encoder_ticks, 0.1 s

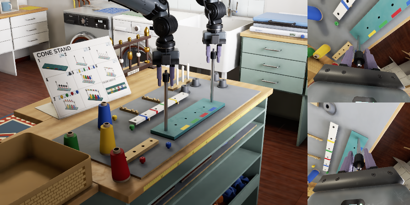R joints 66 44 -113 130 -68 -39 46, 223 -190 222, 0 0 -100, -81 -58 0, 33. L joints 71 39 -119 129 -65 -37 -57, 224 171 224, 0 -1 -100, -80 -60 0, 34. Torso joints 711. Base. Camera -615 1397 742, 55 -75 -37, -81 -59 -1
2796,2554,758,3525,1276,1609,2567,33,2851,2487,697,3520,1304,1625,1403,34,711,0,0,2048

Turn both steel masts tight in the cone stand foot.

2822,2543,725,3524,1297,1615,2243,33,2821,2498,727,3517,1284,1613,1695,34,712,0,0,2048
